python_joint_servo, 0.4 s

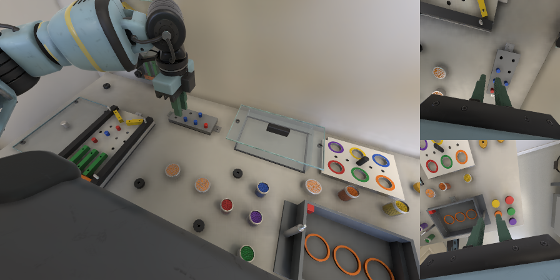R joints 131 79 -74 128 106 -107 51, 373 -367 182, 0 0 -100, 0 -100 0, 26. L joints 122 50 -84 107 -89 96 147, 508 251 90, 0 0 -100, 100 2 0, 20. Torso joints 316. Base. Camera 210 30 427, 55 24 -80, 40 -91 0
right.servo_j([2.290, 1.385, -1.297, 2.229, 1.849, -1.876, 0.889])
right.gripper.move(0.026)
left.servo_j([2.131, 0.878, -1.463, 1.864, -1.553, 1.670, 2.573])
left.gripper.move(0.020)
torso.move(0.316)
base.move(0.000, 0.000, 0.000)

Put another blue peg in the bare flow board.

right.servo_j([2.288, 1.386, -1.298, 2.229, 1.849, -1.874, 0.889])
left.servo_j([2.108, 0.773, -1.500, 1.770, -1.593, 1.620, 2.583])
